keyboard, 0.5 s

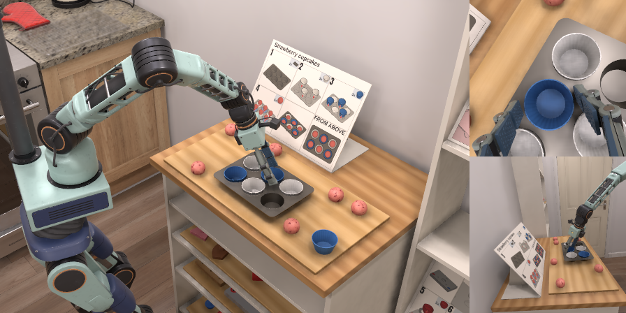R 105 1113 1406, 40 92 -3, -7 0 -100, 76. Camera 1180, 0 60 80, 100 1 0

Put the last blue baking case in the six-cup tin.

> d11 r27 s22 z7
